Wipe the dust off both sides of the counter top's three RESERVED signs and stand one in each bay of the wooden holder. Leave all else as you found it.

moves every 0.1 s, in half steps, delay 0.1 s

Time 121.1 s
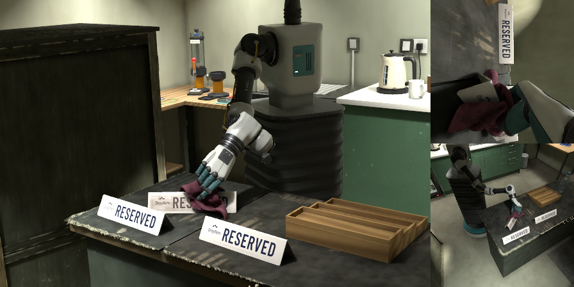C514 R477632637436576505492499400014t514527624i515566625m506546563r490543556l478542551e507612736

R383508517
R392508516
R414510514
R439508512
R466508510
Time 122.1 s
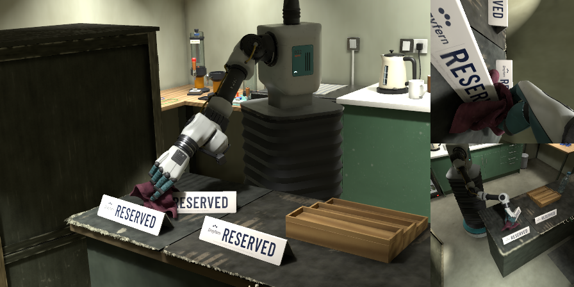C514 R460632639435576505491499400014t513528624i515567625m506546563r490543556l478542551e496609739

R624510493
R629510492t503511498
R627510492
R625510491
R620510493i502489498
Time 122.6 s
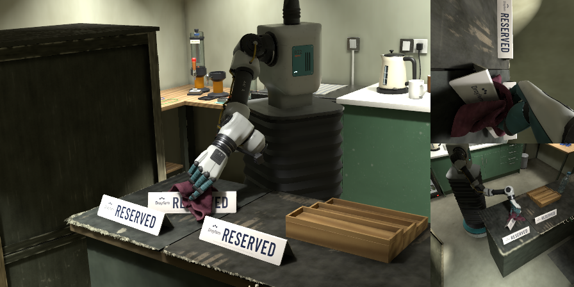C514 R486632637435576505491499400014t513528624i515567625m506546563r490543556l478542551e517614735

R609510493
R587510495
R559510498
R511510505
R462510508t503511498i501490498
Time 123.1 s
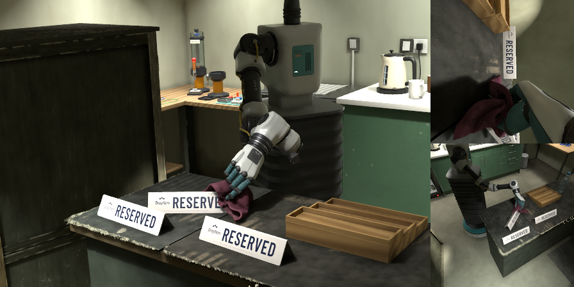C514 R506632635436576505491499400014t513527624i515567625m506546563r490543556l478542551e530613733

R419510512t503510498i501491498
R390510515
R377510516t502510498i501492498
R374510517i501493498
R374510517t502510498
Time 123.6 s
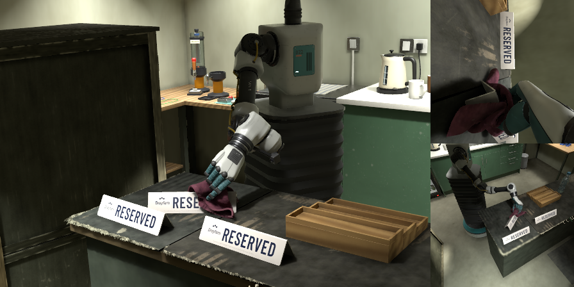C514 R486632636436576505492499400015t513526624i515566625m506546563r490543556l478542551e512613735

R378508519t502512498i501491498
R383508517t503513497i502490498
R394508517
R414508514i502489498
R437510511
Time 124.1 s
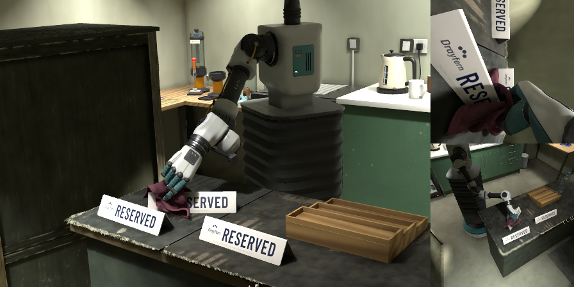C514 R458632639436576505492499400014t514527624i515566625m506546563r490543556l478542551e493608739

R465510507
R489510506
R520510504i501490497
R552510500
R588510497t502510498i501491498
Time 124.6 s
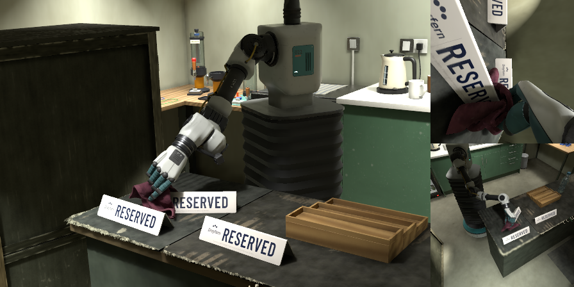C514 R454632639435576505491499400014t513528624i515567625m506546563r490543556l478542551e493608739

R611510494t503511498i502490498
R609510493i502489497
R593508495
R557510498i502490498
R525510502t503510498
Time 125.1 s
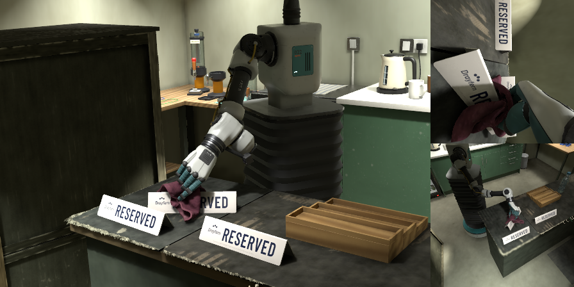C514 R477632637435576505491499400014t513528624i515567625m506546563r490543556l478542551e508613736

Rt503511498i502490498
hold
Rt503509498i501491498
R507508505t503508498i501493498
R505504504t503507499m500499501r500500501
R505498504t503511498i502489498l500500501
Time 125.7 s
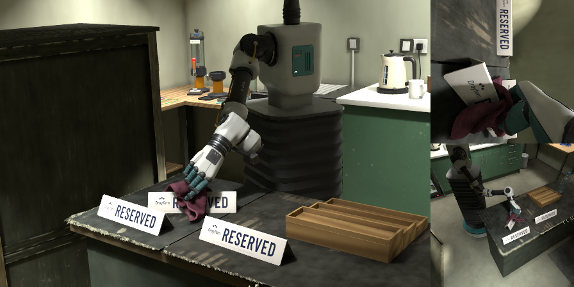C514 R478632637435576505491499400014t513527624i515567625m506546563r490543556l478542551e508613736

R505492504t503515496i502486496
R505488504i502486496m500499500
R503484503i502486496r500501499l500500499
R503482503
R503478503
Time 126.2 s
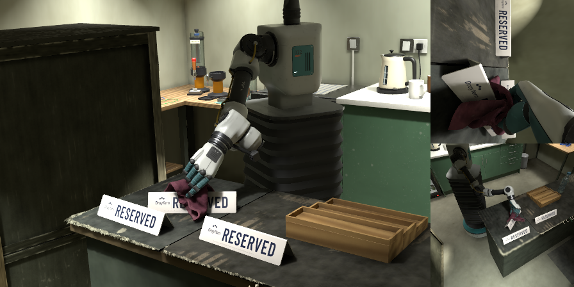C514 R478630637436576505492500400008t515531623i516562624m506545563r490543556l478542551e508612736

R502476505
R500474504
R501464503
R501446503
R501428503
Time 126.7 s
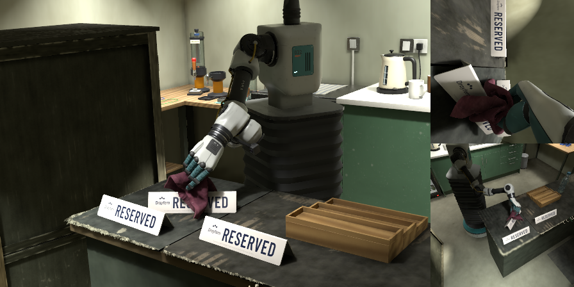C514 R478621638436576505492500400006t516532623i516560624m506545562r490543556l478542551e508610734

R501414503
R501418503
R501430503
R501452503
R501472503
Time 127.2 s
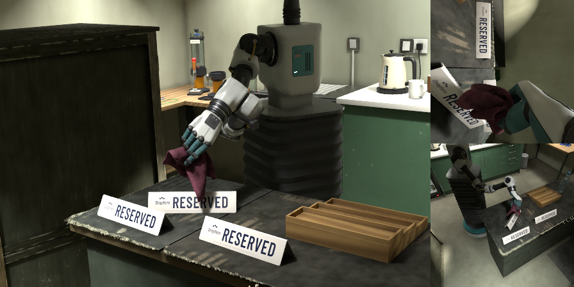C514 R478606637436576505492500400006t516532623i516560624m506545562r490543556l478542551e508604729

hold
hold
hold
hold
hold
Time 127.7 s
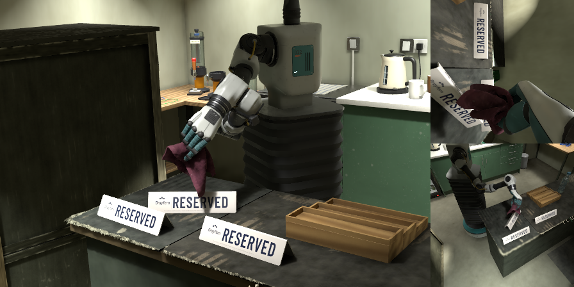C514 R478605637436576505491500400006t516532623i516560624m506545562r490543556l478542551e508604728

hold
hold
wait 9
R488498523500508500500t501515496i502489496
R470500546500514500500t503527489i504477490m500500502r500499501l501500501
R451502571500520500500t504536483i506469484m500500501
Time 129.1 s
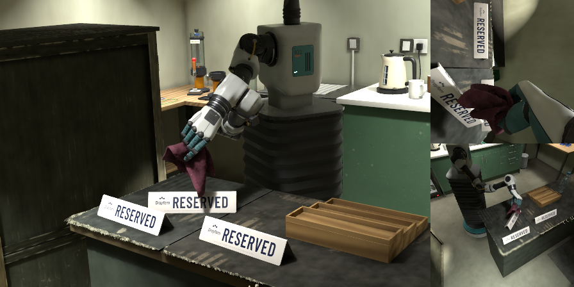C514 R476605641436576508487500401003t516534623i517558623m506545562r490543556l478542551e505605730

R442502582500524500500i505471484
R437504589500528500500t504534483i505472484r500500499
R438508587500528500500l500500499
R447524576500524500500t504535482i505472484
R460542559501518498500
